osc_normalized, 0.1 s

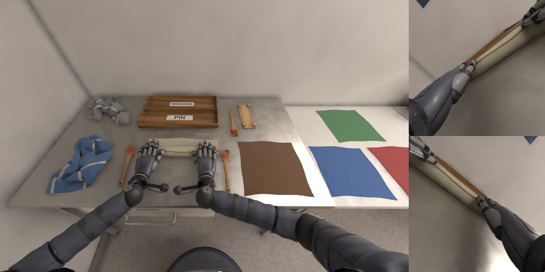R 513 7 835, 52 0 -86, 86 0 52, 30, tips 55 104 74, 27 144 96, 4 153 102, -17 144 98, -40 123 85. L 521 228 834, 52 0 -85, -85 -1 -52, 29, tips 55 -105 73, 27 -143 96, 5 -153 102, -18 -145 97, -40 -122 86. Base. Head 0 49. Camera 127 0 1477, 66 0 -75, 0 -100 0

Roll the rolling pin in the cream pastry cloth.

[0.036, 0.001, -0.002, 0.000, 0.000, 0.000, 0.39, 0.000, 0.000, 0.000, 0.000, -0.008, 0.005, 0.000, 0.000, 0.000, 0.000, 0.000, 0.000, 0.000, 0.000, 0.000, 0.034, 0.000, -0.006, 0.000, 0.000, 0.000, 0.40, 0.000, 0.000, 0.000, 0.001, 0.003, 0.009, 0.000, 0.000, 0.000, 0.000, 0.000, 0.000, 0.000, 0.000, 0.000, 0.000, 0.000, 0.000, 0.000, 0.000]
